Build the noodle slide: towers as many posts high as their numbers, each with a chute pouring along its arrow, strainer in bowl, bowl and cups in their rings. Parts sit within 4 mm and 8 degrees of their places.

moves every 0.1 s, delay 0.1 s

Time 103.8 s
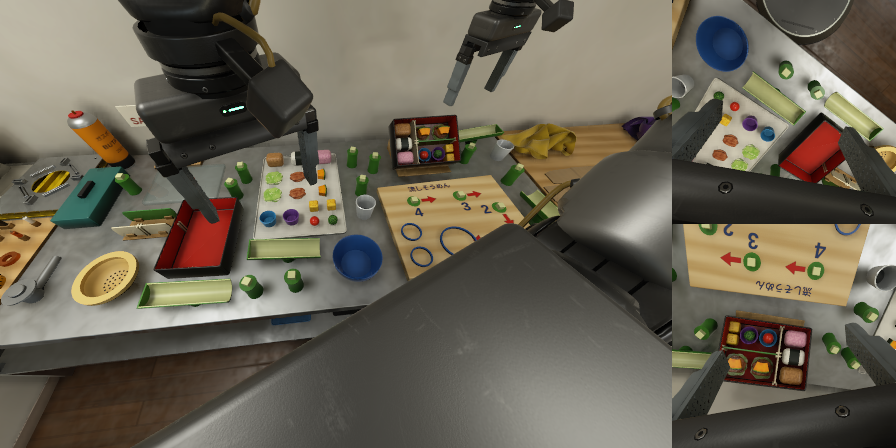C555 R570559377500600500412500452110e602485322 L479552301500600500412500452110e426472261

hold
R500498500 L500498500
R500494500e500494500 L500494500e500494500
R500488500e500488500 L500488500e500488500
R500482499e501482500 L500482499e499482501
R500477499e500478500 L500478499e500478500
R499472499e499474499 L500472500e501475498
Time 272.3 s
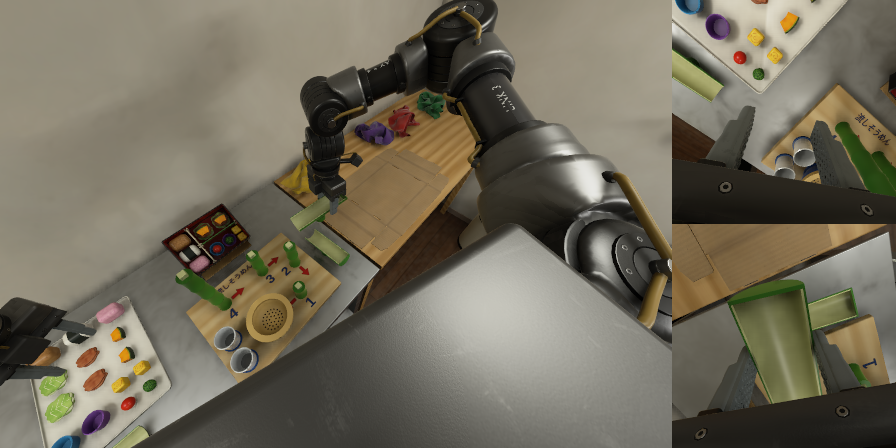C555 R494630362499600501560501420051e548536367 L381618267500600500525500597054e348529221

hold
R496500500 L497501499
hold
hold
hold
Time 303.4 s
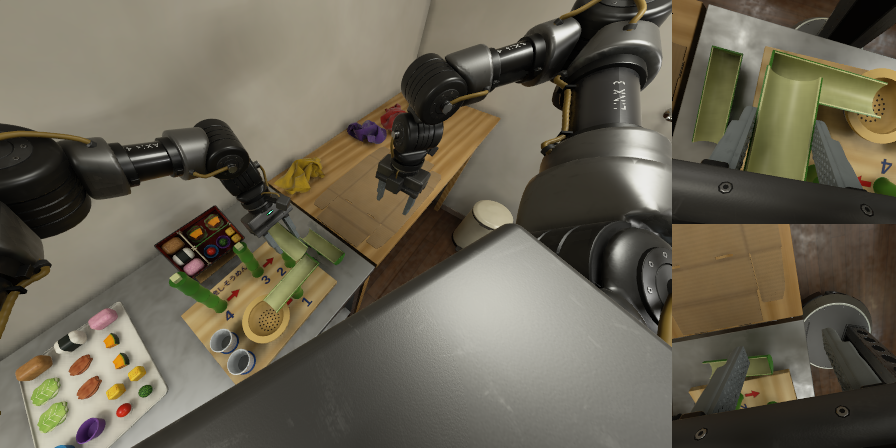C555 R539619353500600500577500436070e595529356 L468634331536590473436502423051e410547301

L500504500
L500504500
L500504499
L500504499
L500504499
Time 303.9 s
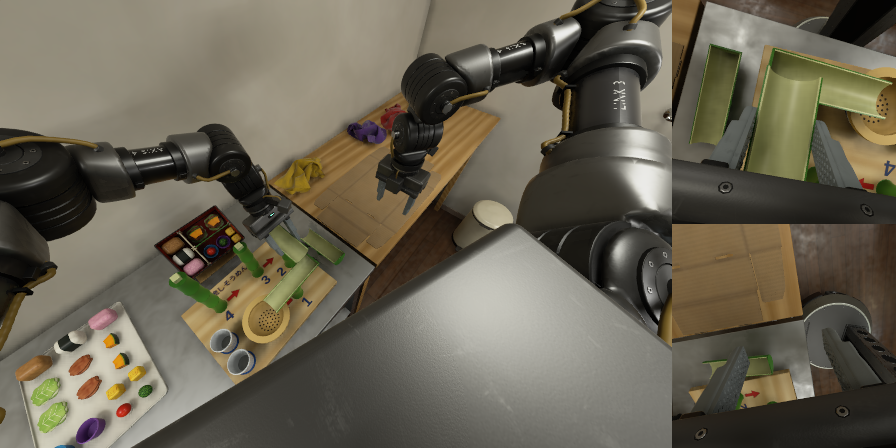C555 R539619353500600500577500436070e595529356 L468636331535590473436502423051e411548301

L500504500
L500505500
L500505500
L500505500
hold
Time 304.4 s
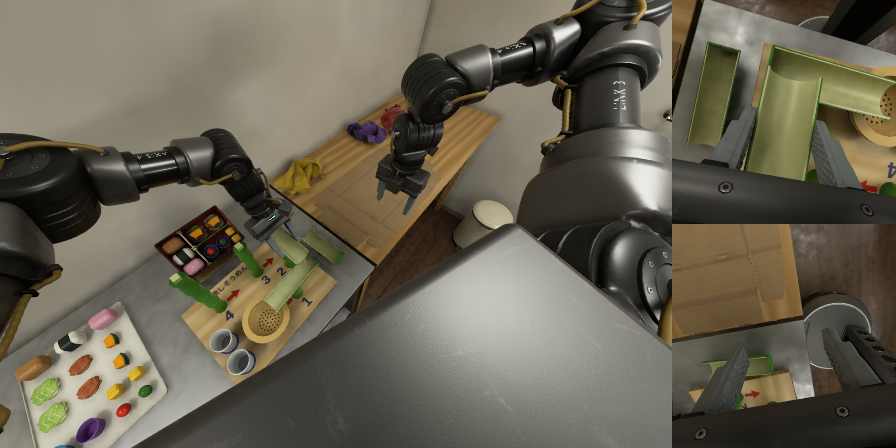C555 R539619353500600500577500436070e595529356 L469639331536589473436502423051e411550301

hold
L500500500
hold
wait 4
L499500499500500500519
hold
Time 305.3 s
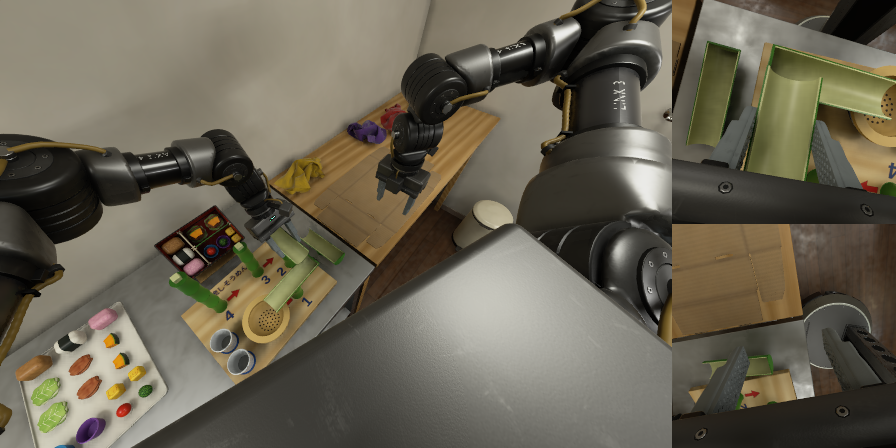C555 R539619353500600500577500436070e595529356 L468639331535590473436502423051e411550301

hold
hold
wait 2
R494503500500495500503 L500486500
R486507501500490500500 L499472500
R478512502500485500500 L494457496500498501500
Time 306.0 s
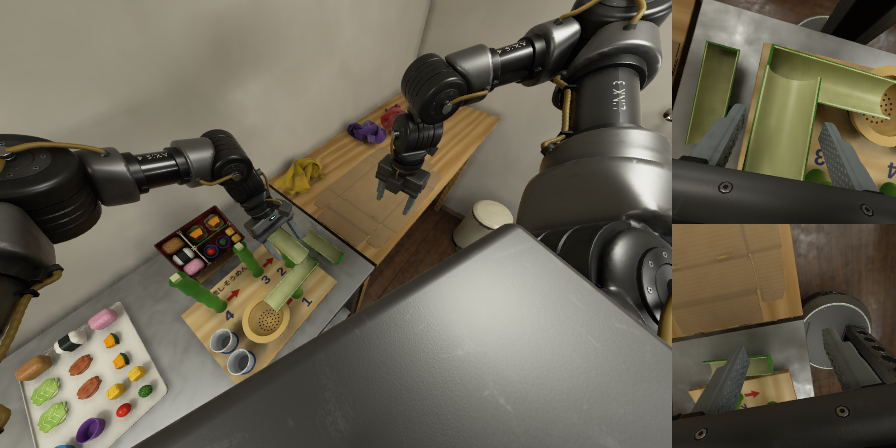C555 R537620353500600500579500439070e592529357 L468636331535590473437502423070e410546301

R474514502500482500500 L487453490500496502500
R471516502500480500500 L476454481501493504500
R471516502500479500500 L467462473501490505500
R471516501500479500500 L460468468501488507500
R471515501501479500500 L458472467501487507500
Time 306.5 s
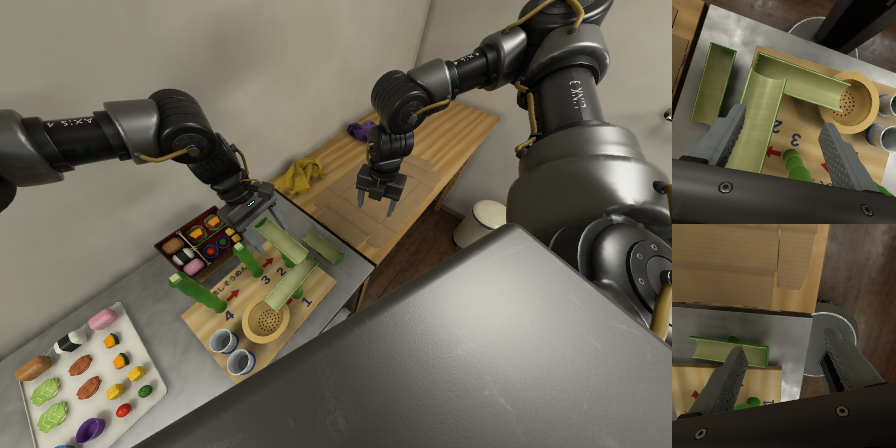C555 R525627354500600499594499466073e577533364 L459616323533592478445500416070e393533291

R471515502501479501500e468506508 L456477467501487507500
R472516503500480501500 L455482466501488507500
R472516503500480501500 L453487465501488507500
R472516502500479500500 L452489465501488507500
R472515502500479500500 L451492465501487507500
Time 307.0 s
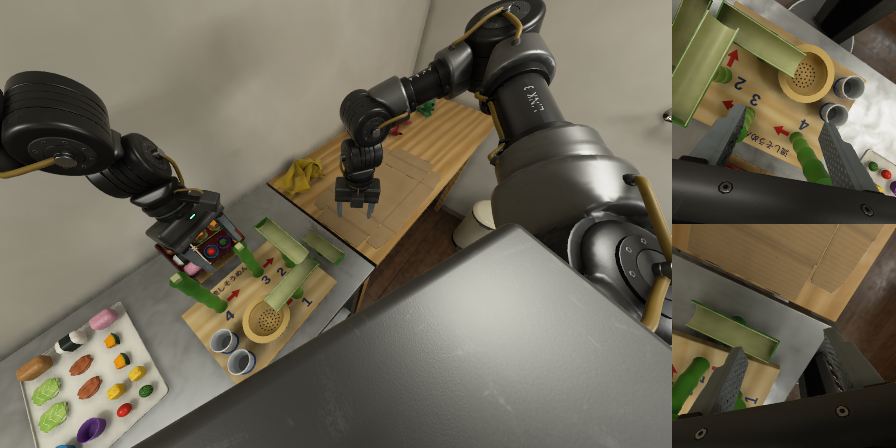C555 R511635356500600500600500501073e561537367 L437607307525596487464497407070e373525272

R471515502500480500500 L451493466501488507500
R471516502500480501500 L451496465501488507500e474484452
R472516502501479501500 L451499465501488507500e477485451
R473516502501479500500 L452503464501487507500e478492451
R472516502501479500500 L452508464501487508500e480497453
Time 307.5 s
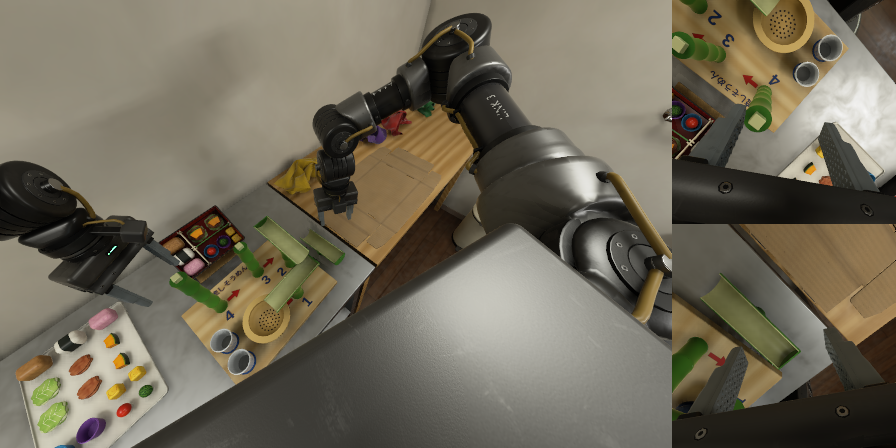C555 R498643357500600500594500535073e547542368 L413604291516598494485497401070e359520249

R471516502500480500500 L453512464501487508500e482498453
R472516503500480500500 L453515465501488507500e484503454
R472516503500480501500 L454515465501488507500
R473515502500480501500 L456515466501488507500
R478512501500484501500 L464513471501490506500
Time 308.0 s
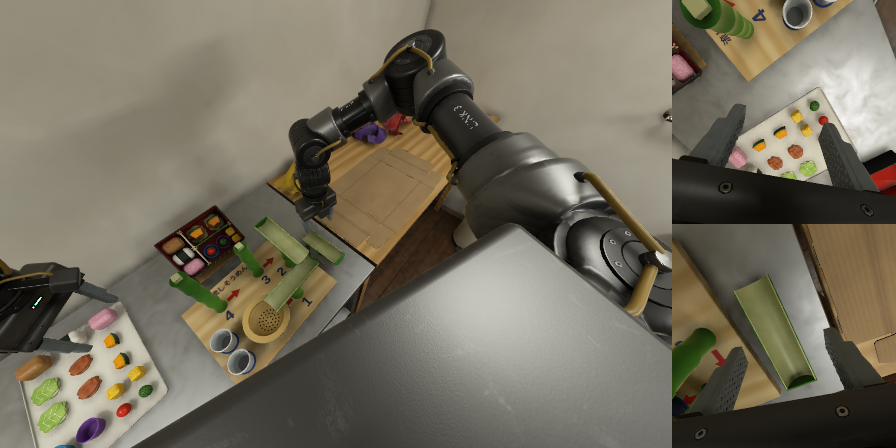C555 R484651358500600500576500564073e532547366 L390610273505600499506498400070e351523226

R484508501500488500500 L474509479501493505500
R492505502 L486505489500496503500
hold
L500500501
R501500500
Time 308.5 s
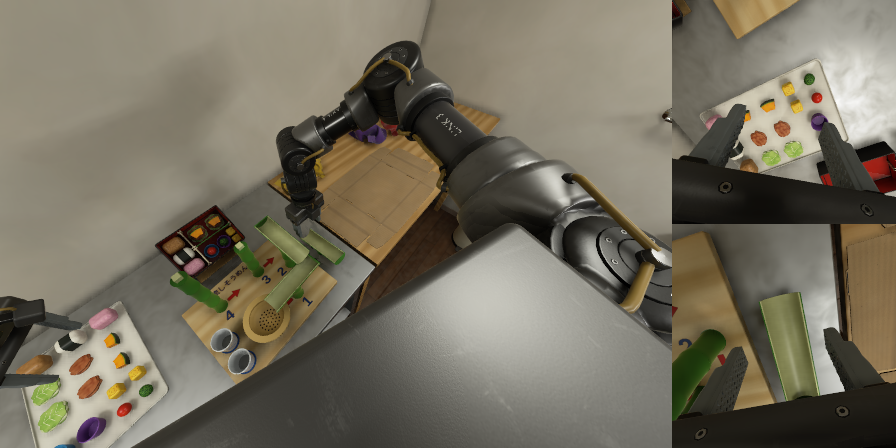C555 R478654359500600500567500575073e528549365 L381614266500600500515500401070e349527219

hold
hold
hold
L500500499
R501500500500499500500
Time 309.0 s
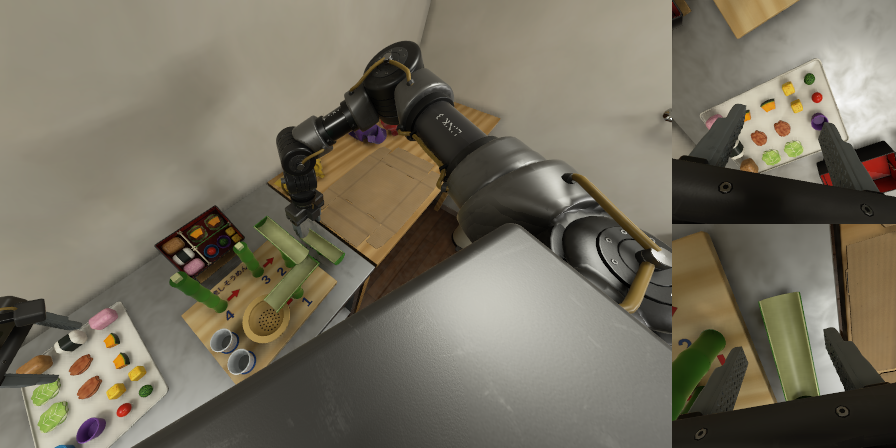C555 R478654359500600500567500574073e528549365 L381614266500600500515500401070e349527219

hold
hold
hold
R505510495e501504501
R510523491500501500500e501514501
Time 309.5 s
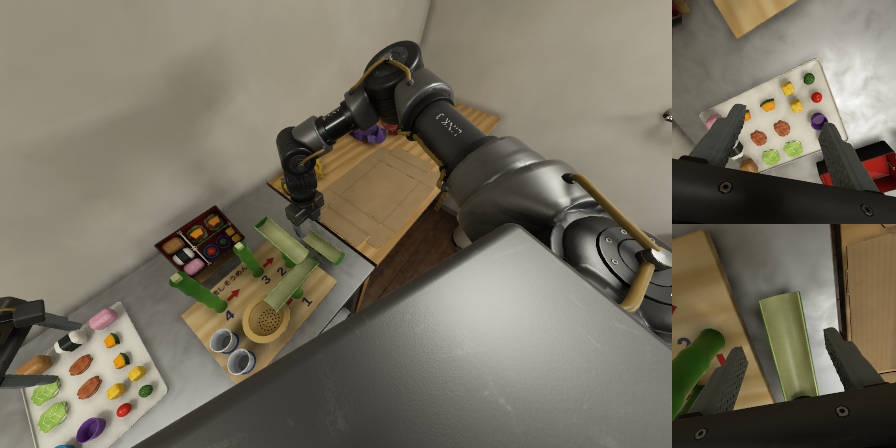C555 R479655358500600500566500575073e528549365 L381614266500600500515500401070e349527218

R511535490
R508538494e502533499
R505534497e505534499
R502525499e505525499
R500513499
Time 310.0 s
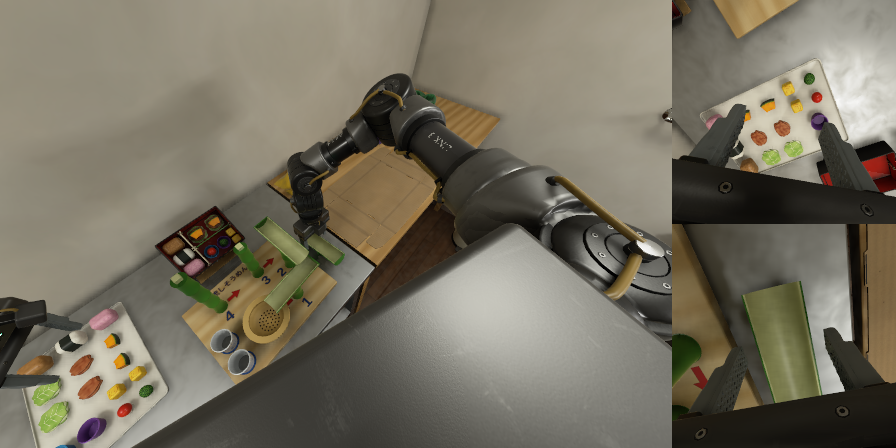C555 R482671355500600499567500574073e529562364 L381614266500600500515500401070e349527218

R499504500
hold
R501500500501500500467
hold
R500500500500500500500
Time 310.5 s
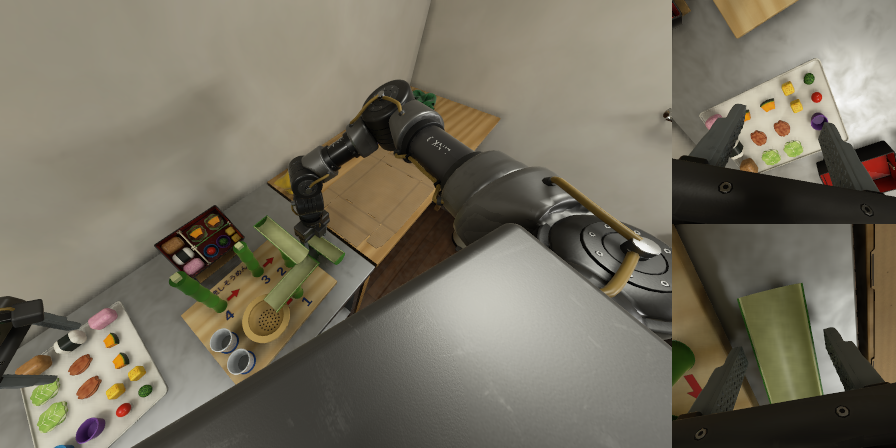C555 R482671355500600500567499574062e529563364 L381613266500600500515500401070e349527218

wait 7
R501500500
hold
hold
R501487501
R502473502
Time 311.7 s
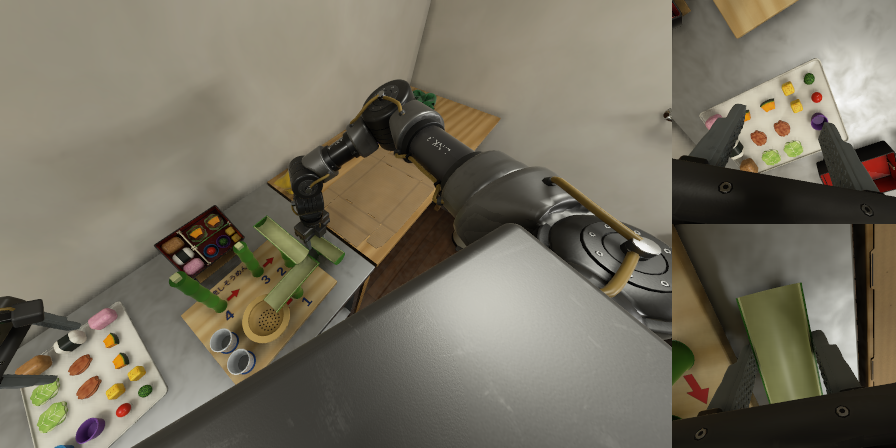C555 R482671355500600500567500574051e529563364 L381613266500600500515500401070e349527218

R502455503
R503448503500501500500
R502446504500506500500
R503452504500511500500
R503457504499516500500
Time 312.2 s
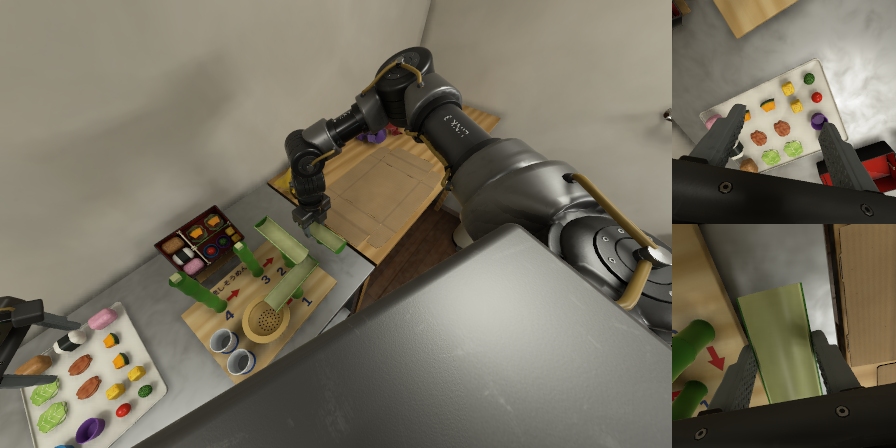C555 R483650357500600501570500571051e535547366 L381613266500600500515500401070e349527218

R503459504499518500500e509471499
R503460504499520499500
R502460503500521499500
R500461501500521499500
R498462499500520500500
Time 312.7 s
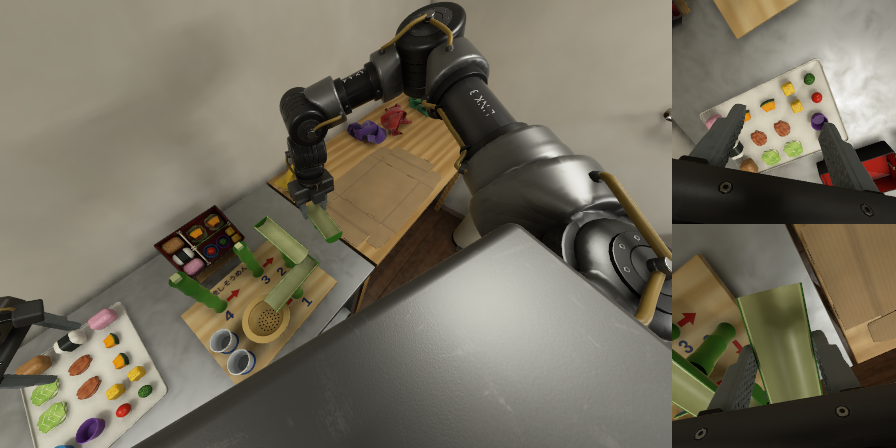C555 R485630359500600500589500545051e539534366 L381613266500600500515500401070e349527218

R494462495500520500500e498469493
R491464491500520500500e493466490
R487467485500520499500e488471490
R483472479500520500500e483476488
R479477475499520500500e479477487
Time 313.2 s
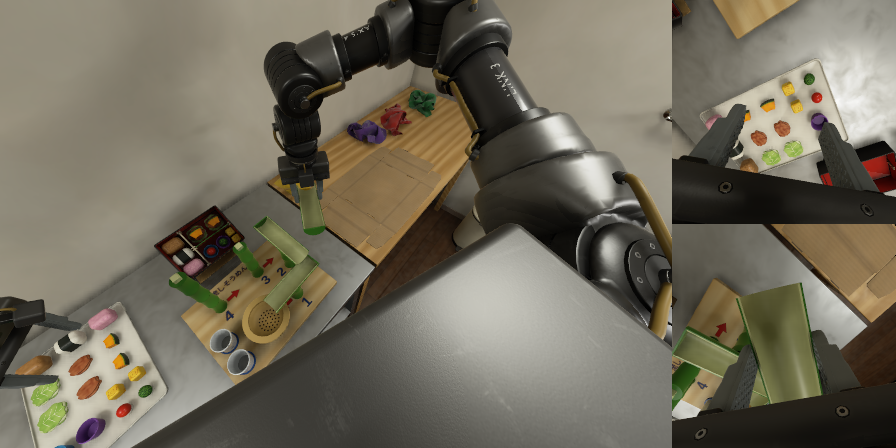C555 R479612353500600500600500510051e536521362 L381614266500600500515500401070e349527218

R477483473499520500500e475481486
R477488471499520500500
R476492470500520500500
R476495469500521500500
R477499469500521500500
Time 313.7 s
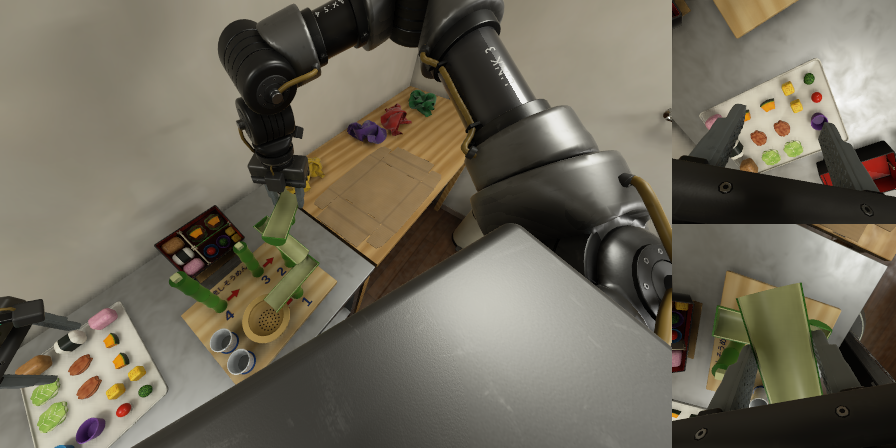C555 R469606341500600500598500480051e523515356 L381613266500600500515500401070e349527218

R477503468499520500500
R477505467499520500500
R478506468500520500500
R479506470500519500500e470499483
R483506475500516500500e475493482
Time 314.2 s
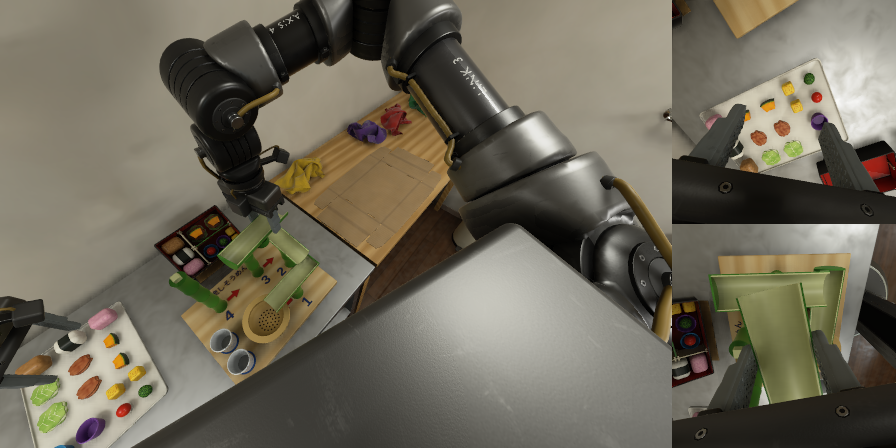C555 R458608326500600500585500448051e509518350 L381614266500600500515500401070e349527218

R487504482500512500500e483493486
R494502490
hold
hold
R501500501
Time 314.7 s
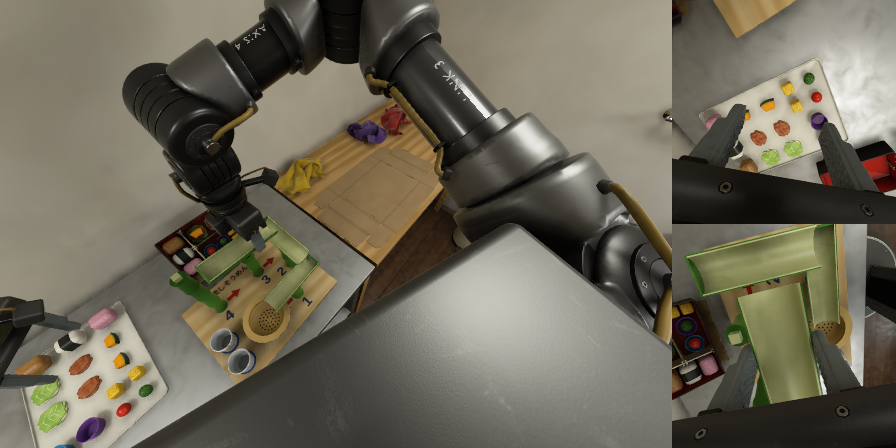C555 R454609320500600500577500437051e504517346 L381614266500600500515500401070e349527218

R500500500
R494502506
R485506517500501500500
R477510527
R474513531
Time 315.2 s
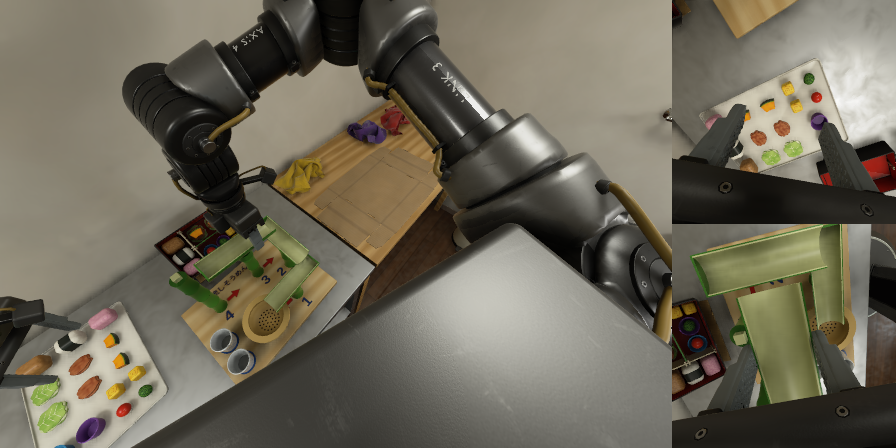C555 R450611324501600500577499436051e502519346 L381614266500600500515500401070e349527219

R476515528
R482516521
R489516512
R495514506
R499511501
